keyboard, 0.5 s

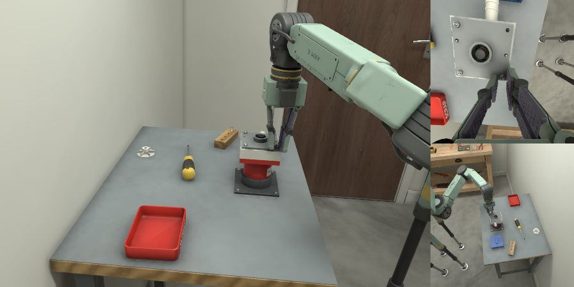R 157 333 724, 0 100 0, 100 0 2, 15. Base. Camera 473, 2 43 90, 100 -4 0

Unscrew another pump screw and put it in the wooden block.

> a5 w4 e64
